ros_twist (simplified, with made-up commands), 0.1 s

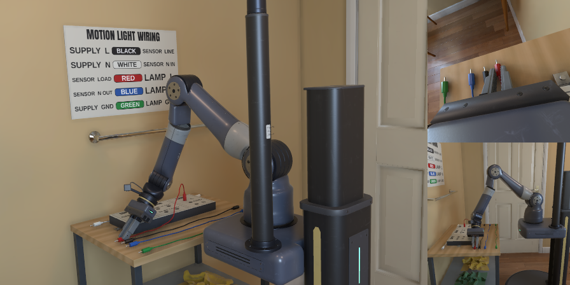R 491 234 16, 0 70 -72, 100 0 -1, 12. Base. Camera -751 886 516, 75 -64 -15, -65 -76 -4

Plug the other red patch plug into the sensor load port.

twist: {linear: {x: -0.003, y: -0.003, z: 0.080}, angular: {x: -0.16, y: 0.00, z: -0.02}}
gripper: {position: 0.000}
cmd_vel: {linear: {x: 0.000, y: 0.000}, angular: {z: 0.00}}
